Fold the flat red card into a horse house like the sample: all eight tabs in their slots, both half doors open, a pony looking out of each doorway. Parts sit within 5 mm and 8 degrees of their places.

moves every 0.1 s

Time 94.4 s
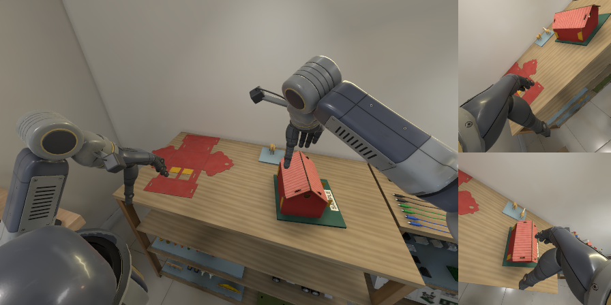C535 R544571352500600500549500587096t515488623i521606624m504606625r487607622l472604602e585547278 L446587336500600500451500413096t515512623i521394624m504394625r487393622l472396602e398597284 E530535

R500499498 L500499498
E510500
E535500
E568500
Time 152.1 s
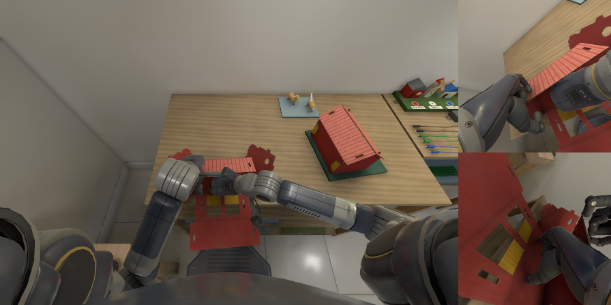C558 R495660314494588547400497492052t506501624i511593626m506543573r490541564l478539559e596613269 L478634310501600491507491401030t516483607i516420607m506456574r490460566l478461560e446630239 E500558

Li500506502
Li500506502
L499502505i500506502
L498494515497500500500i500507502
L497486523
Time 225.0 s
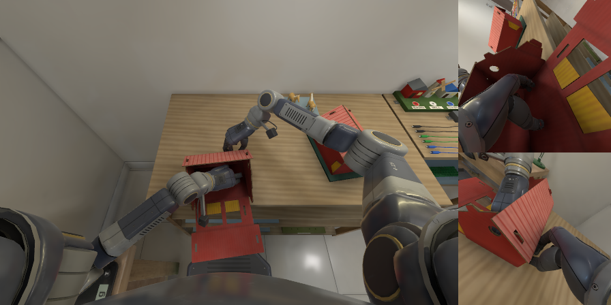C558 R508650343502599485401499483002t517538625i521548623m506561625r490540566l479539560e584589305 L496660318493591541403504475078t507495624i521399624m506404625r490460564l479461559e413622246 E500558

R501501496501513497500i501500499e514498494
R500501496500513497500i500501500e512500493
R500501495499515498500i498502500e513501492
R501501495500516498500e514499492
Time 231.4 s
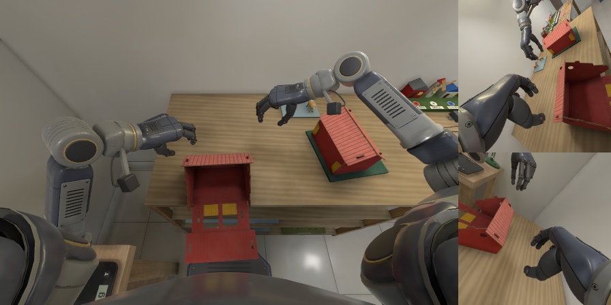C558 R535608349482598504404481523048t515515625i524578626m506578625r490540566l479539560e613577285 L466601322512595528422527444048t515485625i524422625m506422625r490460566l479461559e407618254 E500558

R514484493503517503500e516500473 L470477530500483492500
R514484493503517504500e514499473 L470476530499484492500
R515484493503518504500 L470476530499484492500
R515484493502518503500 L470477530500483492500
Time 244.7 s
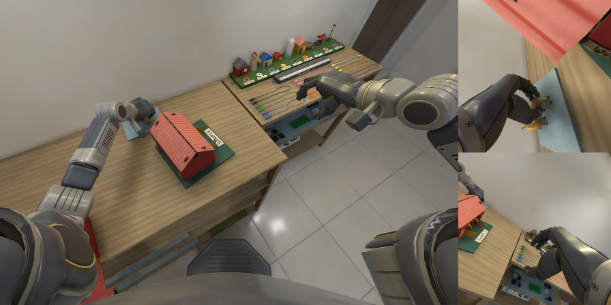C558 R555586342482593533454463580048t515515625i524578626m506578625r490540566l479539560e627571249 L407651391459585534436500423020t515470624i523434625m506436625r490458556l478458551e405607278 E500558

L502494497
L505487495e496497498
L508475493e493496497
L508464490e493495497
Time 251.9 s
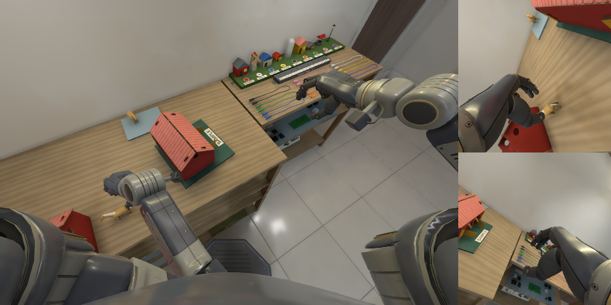C558 R554586342482593533454462580048t515515625i524578626m506578625r490540566l479539560e626571250 L419639296457585469558500418042t515482625i524425626m506425626r490459566l478461559e503605230 E500558

L494478496t500502500i500497500m500497500
L489457494501501500500t500503500
L492455501505504499500e497508520
L498463511509508497500e496508520
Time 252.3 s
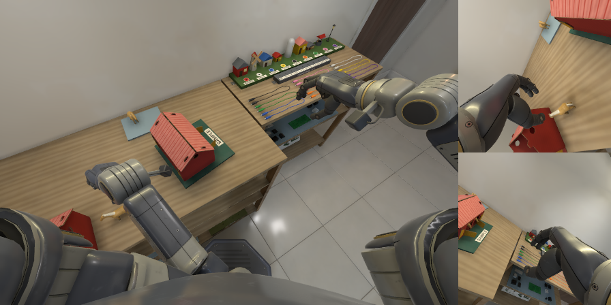C558 R554586342482593533454462580048t515515625i524578626m506578625r490540566l479539560e627571250 L417622297457587476554504416048t515485625i524422626m506422626r490459566l478461559e502607236 E500558

L503474519512510496500e494508514
L507483524513512497500e493508506
L508487525513512497500e492508503
L508488524514512496500
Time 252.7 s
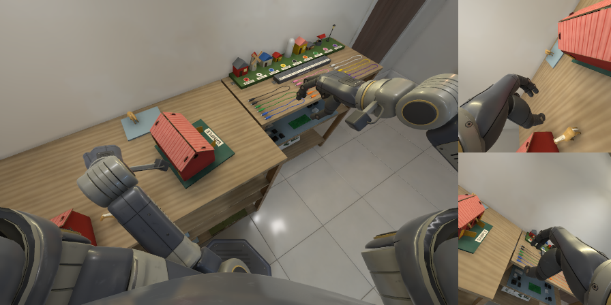C558 R554586342482593533454462580048t515515625i524578626m506578625r490540566l479539560e626571249 L420615309459591501539518410048t515485625i524422626m506422626r490459566l478461559e499611240 E500558

L508489525514512496500
L508489525514512496500
L508489525514512496500
L507489525514512496500e484513506
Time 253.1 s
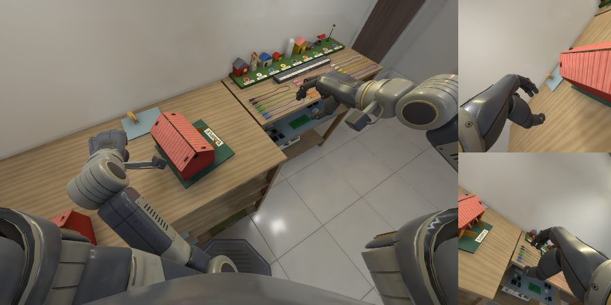C558 R554586342482593533454462580048t515515625i524578626m506578625r490540566l479539560e626571249 L424610321467590527523536410048t515485625i524422626m506422626r490459566l478461559e492616241 E500558

L507489525514513496500e478515504
L508490525514513496500e466520497
L508489525514512496500e458521492
L507489525514512495500e462516495
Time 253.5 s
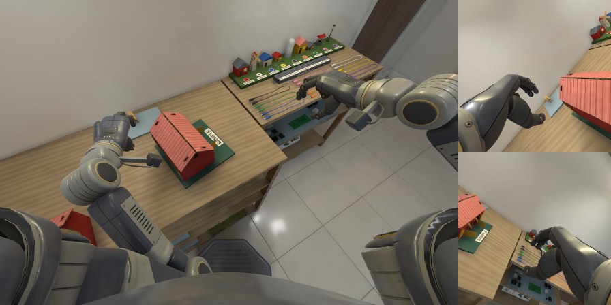C558 R554586342482593533454462580048t515515625i524578626m506578625r490540566l479539560e627571249 L429605334479584550509553416048t515485625i524422626m506422626r490459566l478461559e479624241 E500558

L507489525514512495500
L508490526514512496500e469510499
L508490526514513497500e463510498
L508489526514513496500
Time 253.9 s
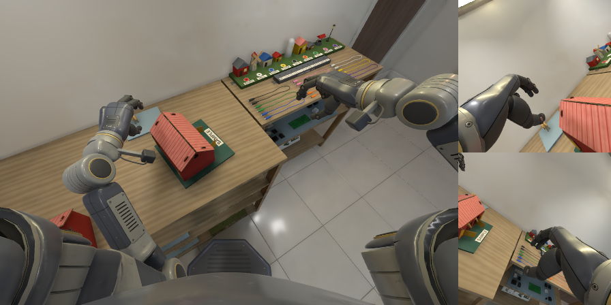C558 R555586342482593533454462580048t515515625i524578626m506578625r490540566l479539560e626571249 L433600346495572569497569428048t515485625i524422626m506422626r490459566l478461559e463629240 E500558

L507489526514512496500
L507490526514512496500
L508490527514513496500
L508490526512512496500
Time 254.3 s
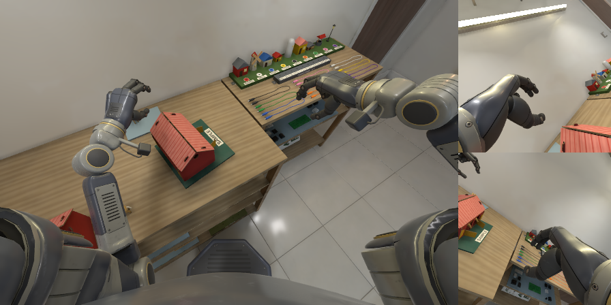C558 R555586342482593533454462580048t515515625i524578626m506578625r490540566l479539560e627571249 L437595359513557581489582444048t515485625i524422626m506422626r490459566l478461559e444630241 E500558

L506492522502510498500
L504494516492507501500
L502496509486504503500
L501498503483501504500
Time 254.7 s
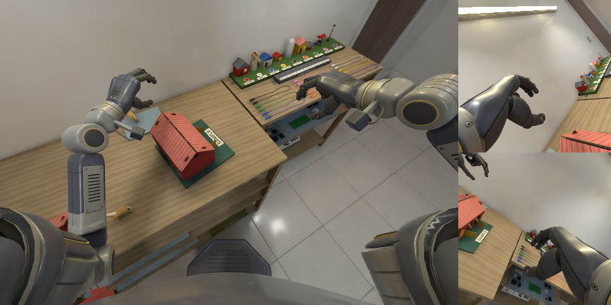C558 R555586342482593533454463580048t515515625i524578626m506578625r490540566l479539560e627571249 L439594365519568571482573435048t515485625i524422626m506422626r490459566l478461559e420625249 E500558

L501499500483499505500
L501499500483499505500
L500500501482500505500
L498502502482500505500
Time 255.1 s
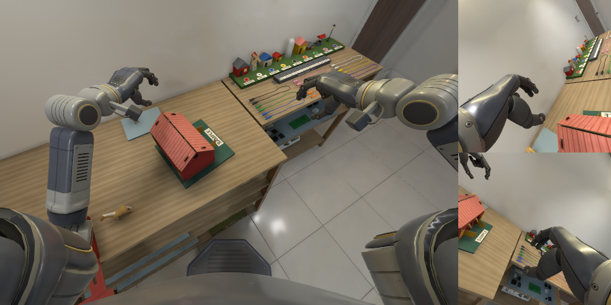C558 R555586342482593533454462580048t515515625i524578626m506578625r490540566l479539560e627571249 L439595366513586550478552417048t515485625i524422626m506422626r490459566l478461559e407616261 E500558

L492507505484502507500
L485514509487504510500e479474518
L476522514492507512500
L469529517496509514500
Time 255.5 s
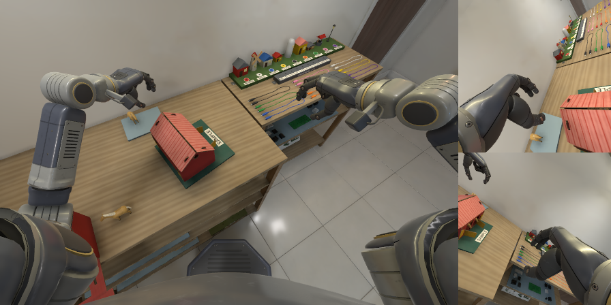C558 R555586342482593533454462580048t515515625i524578626m506578625r490540566l479539560e627571249 L431603370501594534464532412048t515485625i524422626m506422626r490459566l478461559e398606269 E500558

L465532518498510514500
L465533518499510514500
L465532518499510515500
L466532518499511515500
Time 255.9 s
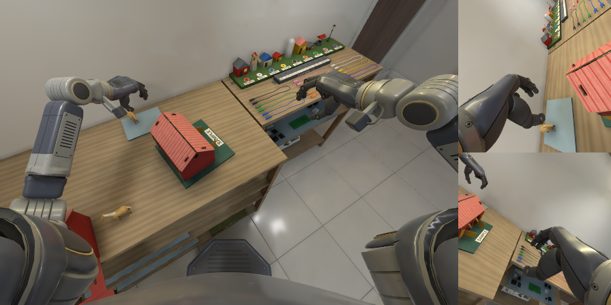C558 R555586342482593533454463580048t515515625i524578626m506578625r490540566l479539560e627571249 L415618379486594532445519419048t515485625i524422626m506422626r490459566l478461559e396602270 E500558

L466532518499511514500
L465532518499510514500
L465532518499510515500e498487516
L468530516499509514500
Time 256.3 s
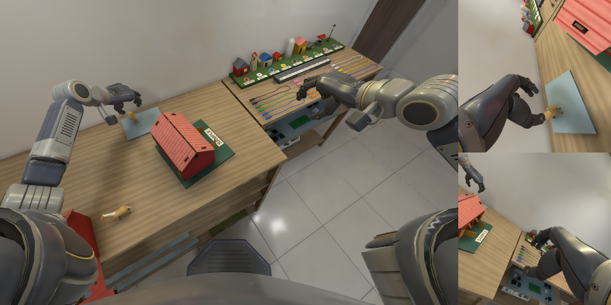C558 R555586342482593533454463580048t515515625i524578626m506578625r490540566l479539560e627571249 L399632387471590533430504428048t515485625i524422626m506422626r490459566l478461559e395597276 E500558

L480518509499506509500
L494505502
hold
hold
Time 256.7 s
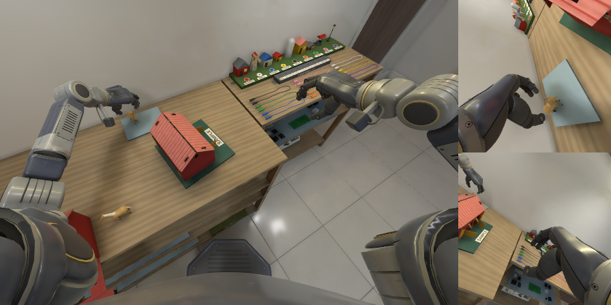C558 R555586342482593533454463580048t515515625i524578626m506578625r490540566l479539560e627571249 L395635389468588534428500431048t515485625i524422626m506422626r490459566l478461559e395596279 E500558

hold
hold
hold
hold
L501499499
